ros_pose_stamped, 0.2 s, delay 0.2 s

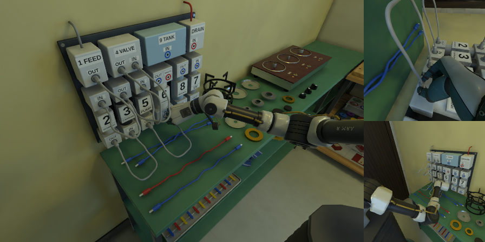R 573 -516 896, 63 -47 -62, 60 80 0, 4, tips 15 33 124, 16 58 126, 7 45 63, -10 43 55, -22 41 51. Base. Camera 388 119 1481, 15 -73 -67, -98 -21 1
pose: {position: {x: 0.5728, y: -0.5161, z: 0.8959}, orientation: {x: 0.285, y: 0.855, z: -0.136, w: 0.412}}
gripper: {position: 0.0036}
thumb: {thumb_x: 0.0148, thumb_y: 0.0326, thumb_z: 0.1244}
index: {index_x: 0.0162, index_y: 0.0577, index_z: 0.1257}
middle: {middle_x: 0.0069, middle_y: 0.0447, middle_z: 0.0628}
ring: {ring_x: -0.0097, ring_y: 0.0433, ring_z: 0.0554}
little: {little_x: -0.0219, little_y: 0.0413, little_z: 0.0510}
base: {forward: 0.0000, left: 0.0000, turn_left: 0.000}

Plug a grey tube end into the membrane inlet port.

pose: {position: {x: 0.5808, y: -0.5236, z: 0.8989}, orientation: {x: 0.285, y: 0.855, z: -0.136, w: 0.412}}
gripper: {position: 0.0000}
thumb: {thumb_x: 0.0189, thumb_y: 0.0638, thumb_z: 0.1114}
index: {index_x: 0.0212, index_y: 0.0287, index_z: 0.1117}
middle: {middle_x: 0.0059, middle_y: 0.0447, middle_z: 0.0629}
ring: {ring_x: -0.0107, ring_y: 0.0433, ring_z: 0.0564}
little: {little_x: -0.0215, little_y: 0.0413, little_z: 0.0510}
